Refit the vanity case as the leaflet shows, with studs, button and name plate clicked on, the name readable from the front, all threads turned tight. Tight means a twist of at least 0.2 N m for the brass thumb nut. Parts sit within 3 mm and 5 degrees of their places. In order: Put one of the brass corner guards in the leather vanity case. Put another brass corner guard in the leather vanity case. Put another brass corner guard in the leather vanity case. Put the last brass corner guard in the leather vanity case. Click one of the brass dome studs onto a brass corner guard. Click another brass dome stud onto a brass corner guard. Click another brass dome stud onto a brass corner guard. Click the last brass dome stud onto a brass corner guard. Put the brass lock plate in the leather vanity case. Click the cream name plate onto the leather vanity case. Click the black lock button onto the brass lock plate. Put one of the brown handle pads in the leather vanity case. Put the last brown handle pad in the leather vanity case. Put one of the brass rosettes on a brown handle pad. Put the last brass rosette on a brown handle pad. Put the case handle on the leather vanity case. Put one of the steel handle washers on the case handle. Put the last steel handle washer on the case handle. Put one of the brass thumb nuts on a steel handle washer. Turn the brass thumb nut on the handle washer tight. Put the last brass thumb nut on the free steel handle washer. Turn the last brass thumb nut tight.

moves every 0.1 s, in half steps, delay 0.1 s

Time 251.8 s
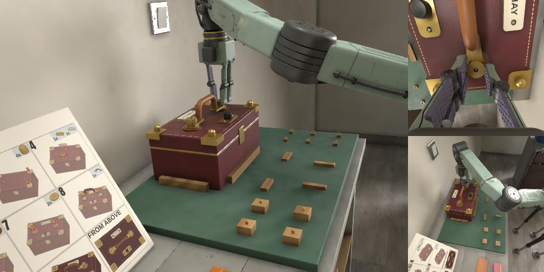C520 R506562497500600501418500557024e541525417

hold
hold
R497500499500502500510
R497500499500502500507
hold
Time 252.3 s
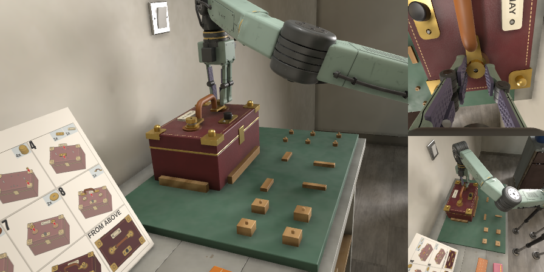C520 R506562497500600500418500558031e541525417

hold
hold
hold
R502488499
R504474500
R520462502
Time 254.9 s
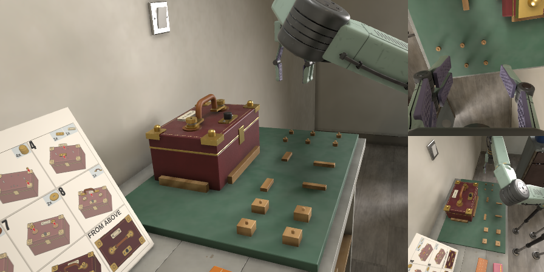C520 R557553503500600500419500558070e546515417

hold
hold
hold
hold
hold
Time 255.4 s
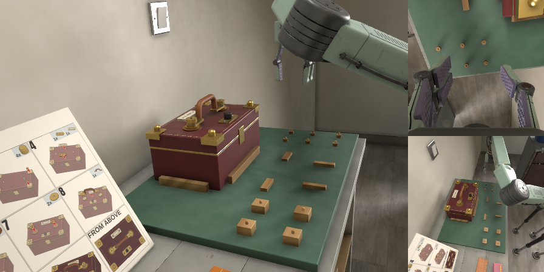C520 R557553503500600500419500558070e546515417

done
